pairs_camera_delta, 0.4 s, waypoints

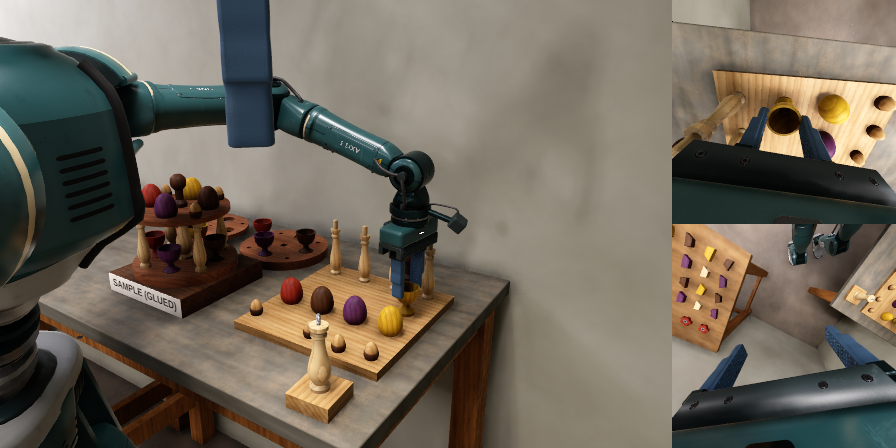R -47 -67 303, 1 94 33, -13 -33 94, 110. L 126 110 965, 1 94 33, -67 25 -69, 43. Base. Camera 492, -1 -94 -33

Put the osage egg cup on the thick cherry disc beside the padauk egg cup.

R: position x=+0 y=+1 z=+0 | L: position x=-15 y=-25 z=-3 rotation rx=+0.0 ry=+0.7 rz=+0.4 grip=-9 | base forward=+0 left=+0 turn_left=+0.0
